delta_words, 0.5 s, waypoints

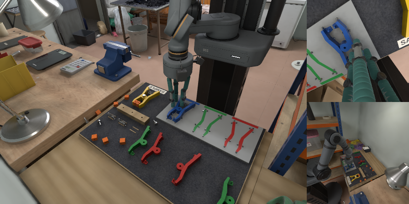R 62 483 559, 0 100 0, -91 0 41, 25. Base. Camera 529, -4 65 76, 100 7 0

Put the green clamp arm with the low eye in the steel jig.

R right 6 up 24 near 31 cw 20 open 7 B500500500
